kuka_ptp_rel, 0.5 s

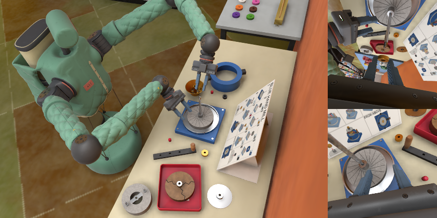R joints 113 31 -106 119 60 -87 -75, 765 -41 114, 68 -18 -71, -26 -97 0, 51. L joints 117 37 -104 91 141 -58 135, 825 20 278, 1 -71 -71, 100 1 0, 25. Torso joints 445. Base. Camera 1124 -788 1288, -33 50 -80, 91 40 -12

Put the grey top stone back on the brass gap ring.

R: PTP_REL {A1 2.36, A2 12.53, A3 -2.61, A4 8.61, A5 -1.53, A6 -1.19, A7 -0.90}
R: GRIP(93.9)
L: PTP_REL {A1 -1.05, A2 -0.95, A3 -0.60, A4 0.46, A5 -0.63, A6 2.02, A7 0.06}
L: GRIP(0.2)
